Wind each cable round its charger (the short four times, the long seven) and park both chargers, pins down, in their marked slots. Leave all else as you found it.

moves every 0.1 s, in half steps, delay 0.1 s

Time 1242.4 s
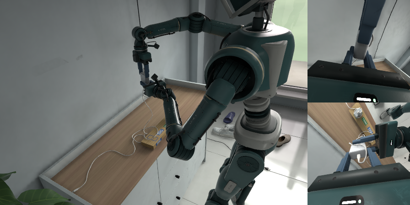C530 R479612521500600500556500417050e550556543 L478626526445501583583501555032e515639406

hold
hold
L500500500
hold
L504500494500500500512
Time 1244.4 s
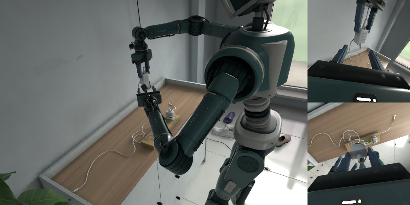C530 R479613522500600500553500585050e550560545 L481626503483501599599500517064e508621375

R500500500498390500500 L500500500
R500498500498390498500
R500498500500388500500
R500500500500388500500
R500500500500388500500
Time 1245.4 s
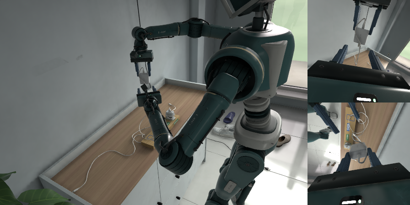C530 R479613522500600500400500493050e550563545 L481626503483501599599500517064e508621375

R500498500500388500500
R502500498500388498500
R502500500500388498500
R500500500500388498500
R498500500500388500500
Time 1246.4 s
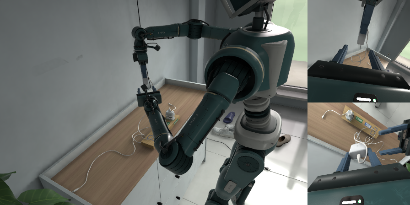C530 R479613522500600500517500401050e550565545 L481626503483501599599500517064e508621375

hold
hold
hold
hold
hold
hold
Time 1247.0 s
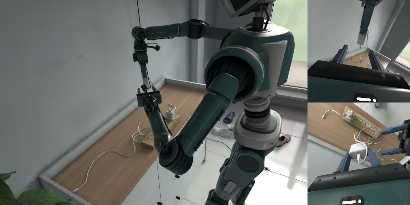C530 R479613522500600500517500401050e550565545 L481626503483501599599500517064e508621375

L501502518500500500492
L500504538
L499502558
L498500568500500500496
L496500566
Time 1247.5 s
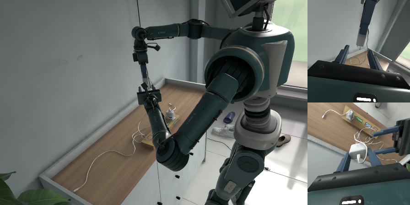C530 R479613522500600500517500401050e550564545 L481626512483500599599500517052e503623386

L495500556
L494500542
L496500530
hold
L500500504
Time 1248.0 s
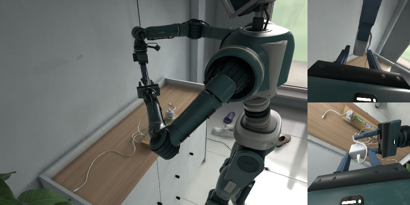C530 R479613522500600500517500401050e550564545 L480626524483500599599500517052e500624395

L500500500
L500500500500500500460
L500500500500500500460
L500500500500500500460
hold
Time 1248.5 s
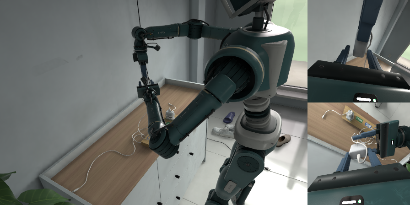C530 R479613522500600500517500401050e550565545 L480627525483501599599500517052e500624396

L500500500500500500460
L500500500500500500460
L500500500500500500467
hold
R500500500500500502500
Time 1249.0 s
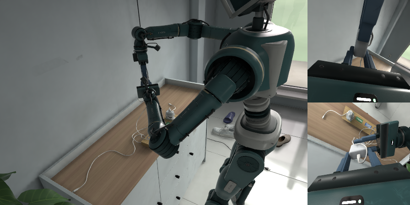C530 R479613522501600500517500401050e549565545 L480627525483501599599500517028e500624396

hold
hold
hold
hold
hold
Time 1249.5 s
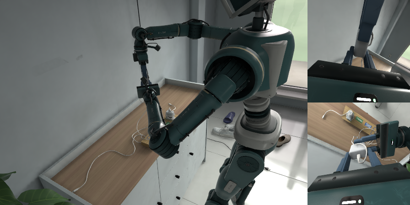C530 R479613522500600500517500401050e550565545 L480627525483501599599501517028e500624396

hold
hold
hold
hold
hold
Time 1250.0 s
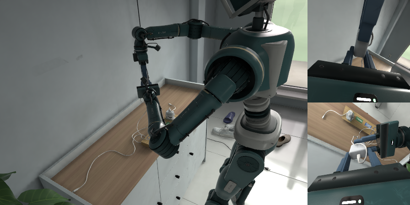C530 R479613522501600500517500401050e550565545 L480627525483501599599501517028e500624396

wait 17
R498500500500500502536
hold
hold
hold
hold
hold
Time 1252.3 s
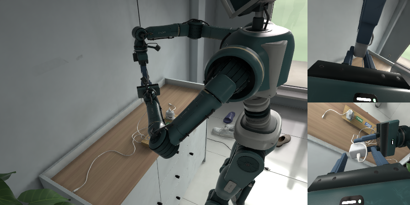C530 R479613522500600500517500401077e550565545 L480627525483501599599500516028e500624396

hold
hold
R500500500500524500500
R500500500500568500500
R500500500500600500500
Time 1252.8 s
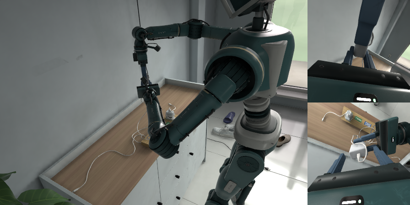C530 R479613522500600500493500400086e550564545 L480627525483501599599500517028e500624396

R500500500500610500500
R500500500500612500500
R500500500502612502500e502488500
R500500500502612502500 L500500500500498500500
R502498500500612500500 L500500500500496500500
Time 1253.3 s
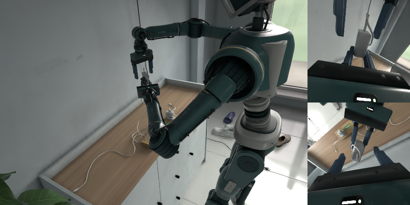C530 R479613522500600501411500455086e550563545 L480627525483501599599500517028e500624396

R500500500500612500500 L500500500500492500500
R500500500500610502500 L500498500500488500500
R500500500500610502500 L500500500502486500500
R500500500500610500500 L498500500502486500500
R500500500500612500500 L498500498500486500500
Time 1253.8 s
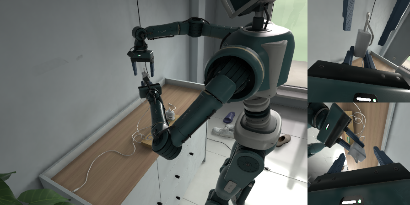C530 R479613522500600500411500546086e550562545 L480627525474500597597500526028e502626397

R500500500502614502500 L500500498500486498500
R500500500502612502500 L500500500500486500500
R502500500500612500500 L500500500500486500500e519520511
R502500500500610500500 L498500500500486500500
R500500500502610500500 L498500500500486500500
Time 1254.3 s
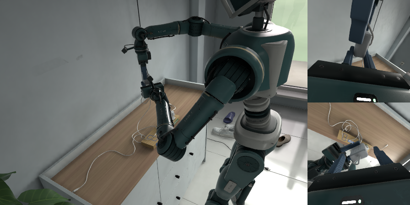C530 R479613522500600500506500600086e550561545 L479627525460500592592500540028e507632399

R500498500502612502500 L500500500500486500500
R500498500500612502500 L500500500500486500500
R500500500500610502500 L500500500500486500500
R500502500500610500500 L498500498500486500500
R500500500500612500500e498488494 L498498498500488500500
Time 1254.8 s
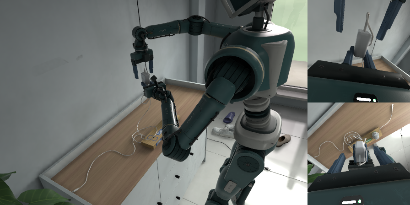C530 R479613522500600500589500545086e550559545 L479627525449501586586500551028e511636403

R500500500500612500500 L498500500500490500500
R500500500502610500478 L500500500
R500500500502612500500
R500500500500612502500
R500500500500612502500
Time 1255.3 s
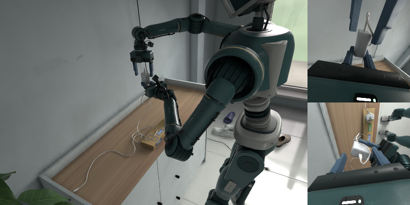C530 R479612522500600500589500454072e550557544 L479627524445501584584500555028e513637404

R500500500500586500500
R500500500500542500500
hold
hold
R500500500500500500500
hold
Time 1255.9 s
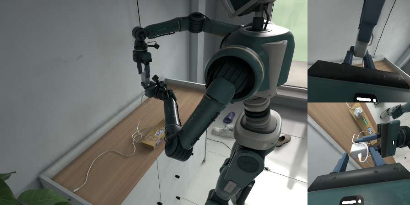C530 R479613522500600500555500417064e551556544 L479627524445501584584500555028e513637404

hold
hold
hold
hold
hold
hold
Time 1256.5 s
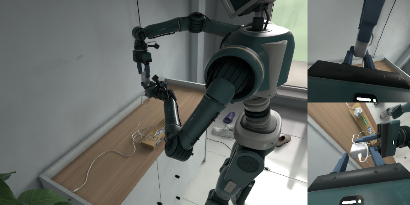C530 R479613522500600500555500417064e551556544 L479627524445501584584500555028e513637404

hold
hold
hold
hold
hold
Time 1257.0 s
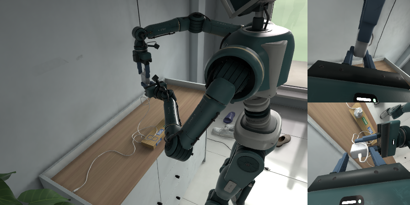C530 R479613522500600500555500417064e551556544 L479627524445501584584500555028e513637404

hold
hold
hold
hold
hold
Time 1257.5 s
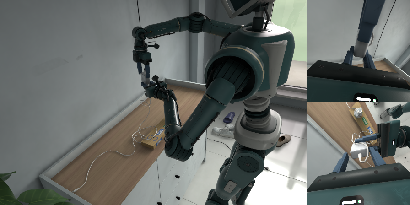C530 R479613522500600500555500417064e551556544 L479627524445501584584500555028e513637404

hold
hold
hold
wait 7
L498498504
hold
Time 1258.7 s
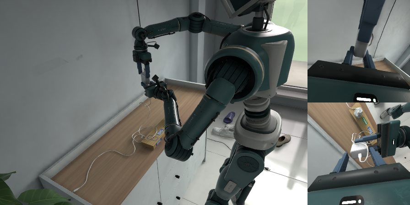C530 R479613522500600500555500417064e551556544 L479627525445501584584500555028e513637404

L498498504
hold
hold
hold
R502500500500500500460
R502500500500500500460
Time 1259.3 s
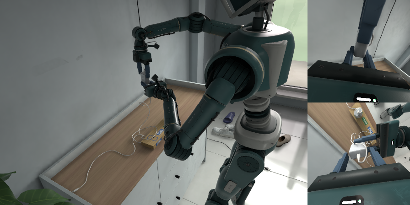C530 R479613522500600500555500417064e551556544 L479626525445501584584500555028e512637405

R500498500500500500460
R500498500500500500460
R500500498500500500490
R500500498500500500490
R500500500500500500490
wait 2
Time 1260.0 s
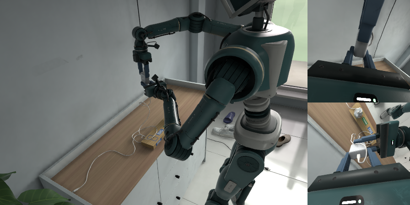C530 R479613522500600500555500417050e551556544 L479626525445500584584500555028e512637405

hold
hold
hold
L500500500500498500524
hold
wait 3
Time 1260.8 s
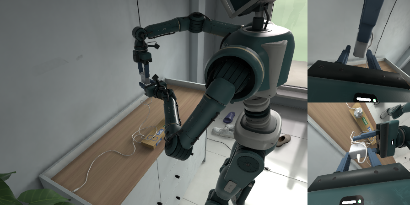C530 R479613522500600500555500417050e551556544 L479626525445500583583500555052e512637405

hold
L506500492500500500512
L515500479
L524500463
L533498448500502500500
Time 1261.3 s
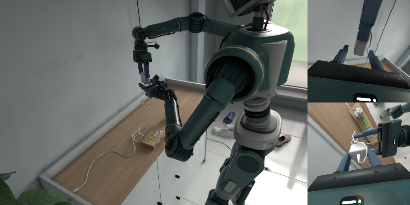C530 R479613522500600500555500417050e551556544 L481626522444501583583500556064e514637400

R500498498500474500500 L529498446500510500500
R500498498500430500500 L517500451500522500500
R500500500500400498500 L506502458500530502500
R500500500500390498500 L496500464500536502500
R500500500500388500500 L492500470500536500500
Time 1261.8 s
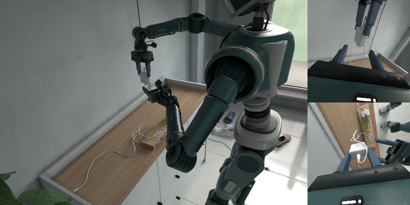C530 R479613522500600500586500449050e550557544 L486626510456501590590501544064e513631385

R500500500498388500500 L491500474500532500500
R500500500498388498500 L493500478500526500500
R500498500500390498500 L495500484500518500500
R500498500500388500500 L497500490500510500500
R500500500500388500500
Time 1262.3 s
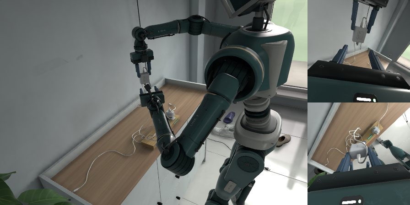C530 R479613522500600500587500549050e550559544 L484626503482501598598500518064e509622375

R500500500498388500500
R500500500498390500500
R500498500500390500500
R500498500500388500500
R500498500500388498500
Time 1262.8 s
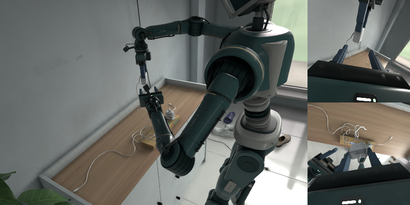C530 R479613522500600500502500600050e550561545 L483626503483501599599500517064e509622375

R500500500500388498500
R500500500498388500500
R500500500498388500500
R500500500500388500500
R500500498500390498500
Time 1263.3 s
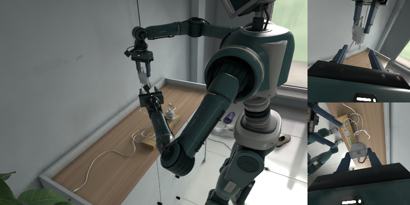C530 R479613522500600500414500551050e550562545 L483626503483501599599500517064e509622375

R500498500500388498500
R500498500500388500500
R500500502500388500500
R500500500500388498500
R500498500500388498500
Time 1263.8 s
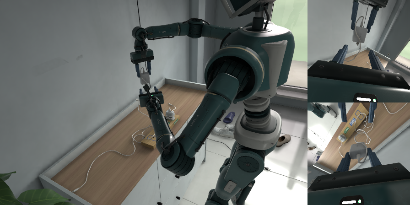C530 R479613522500600500413500451050e550563546 L483626503483501599599500517064e509622375

R500498498498390498500
R500500500498390498500
R500500500500388500500
R500500500500412500500
R500498500500458500500
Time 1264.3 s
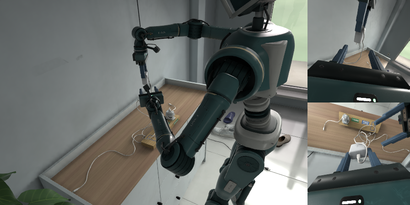C530 R479613522500600500498500400050e550564545 L483626503483501599599500517064e509622375

R500498500500490500500
hold
R500500500
hold
hold
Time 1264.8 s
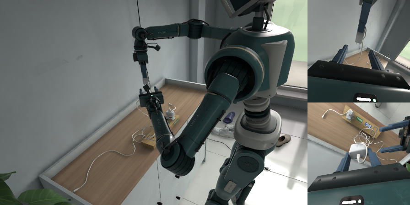C530 R479613522500600500517500401050e550565545 L483626503483501599599500517064e509622375

hold
L497500518500500500492
L494500538
L489500557
L488500567500500500496
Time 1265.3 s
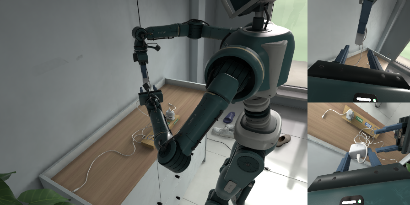C530 R479613522500600500517500401050e550565545 L483627508483501599599500517056e507623379

L488500567
L489500559
L493500544
L496500530
L499500514
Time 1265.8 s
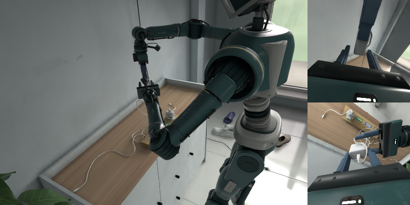C530 R479613522500600500517500401050e550565545 L480627524483500599599500517052e500623394

hold
hold
L500500500500500500460
L500500500500500500460
L500500500500500500460
L500500500500500500461
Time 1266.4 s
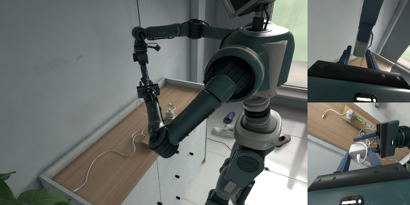C530 R479613522500600500517500401050e550565545 L480627525483501599599500517039e499623396

hold
hold
hold
hold
hold
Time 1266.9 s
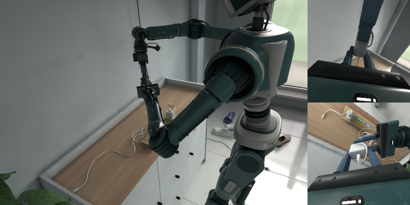C530 R479613522500600500517500401050e550565545 L480627525483501599599501517029e499623396

hold
hold
hold
hold
hold
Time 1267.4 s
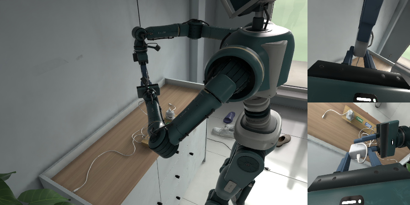C530 R479613522500600500517500401050e550565545 L480627525483501599599501517029e499623396

hold
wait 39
R500498500500500500536 L500498498
R500498500500508500500
R500500500500546502500
R500500500500588502500
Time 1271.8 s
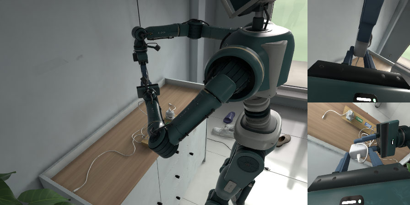C530 R479612522500600500515500401060e550564545 L480626525483501599599500517028e499623396

R500500500500606500500
R500500500500610500500
R500502500502612500500
R500500500502612500500e502492498
R500500500500612502500 L500498500500498500500
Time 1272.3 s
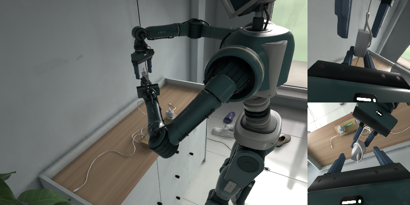C530 R479613522501600500422501437086e550563545 L480626525483501599599500517028e499623396

R500500500500614502500 L498498500500494500500
R502500500500612500500 L498500500500490500500
R500500500500612500500 L500500500500488500500
R500500500502610502500 L500500500500486500500
R500500500502610502500 L500498500502486500500
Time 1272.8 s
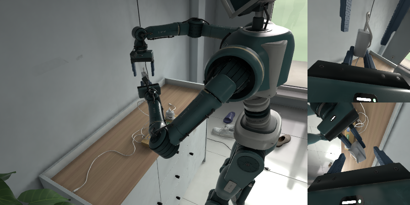C530 R479613522500600500404500527086e550563545 L479626525477501597597500523028e500624396

R500498500500610502500 L500498500502486500500
R500500500500612500500 L498500500500486500500
R500500500500612500500 L498498502500486500500
R500500500500612500500e502488498 L498500500500486500500
R500500500502612502500 L498500500500486500500
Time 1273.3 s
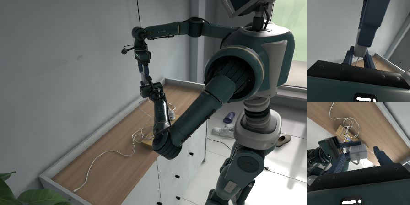C530 R479613522500600500475500597086e550562545 L479626525464500593593500536028e502627398

R502500500502612502500 L498500500500486500500e515516511
R502500500500610500500 L500498500500488500500
R500500502500610500500 L500498500500488500500
R500500500500612500500 L498500500500486498500
R500500498502612502500 L498500500500486498500
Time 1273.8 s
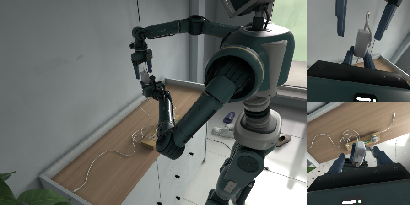C530 R479613522500600500571500570086e550559545 L479626525453500588588501547028e505631401

R500500500502612500500 L500500500500488500500
R500500500500612500478 L500500500500492502500
R500500500500612502500
R500500500502612502500 L500500500500498500500
R500500500500612500500
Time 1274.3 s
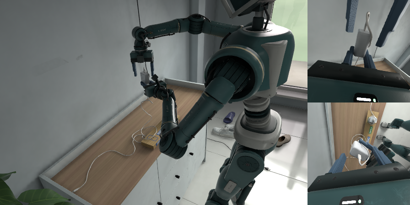C530 R479613522500600500596500473077e550557544 L479626525445500584584501555028e508633404

R500500500500604500500
R500500500500564500500
R500498500500522500500
R500500500500504500500
hold
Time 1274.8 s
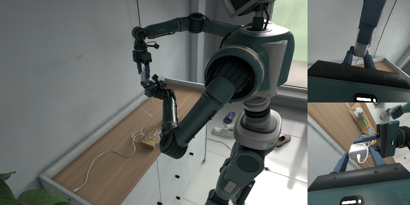C530 R479612522500600500556500417064e550556544 L479626525445501583583500555028e508633404

hold
hold
R502500500500500500460
R502500500500500500460
R500498500500500500460
R500498500500500500460
